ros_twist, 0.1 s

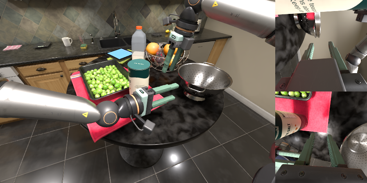R 472 -287 184, 11 15 -98, 22 -97 -12, 33. L 358 -240 161, 16 -98 -9, 6 -8 100, 40. Camera 120 -28 416, 72 -25 -65, -33 -94 0

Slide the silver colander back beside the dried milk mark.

right_twist: {linear: {x: -0.167, y: -0.142, z: -0.006}, angular: {x: -0.11, y: -0.15, z: 0.53}}
right_gripper: {position: 0.033}
left_twist: {linear: {x: 0.000, y: 0.000, z: 0.000}, angular: {x: 0.00, y: 0.00, z: 0.00}}
left_gripper: {position: 0.040}
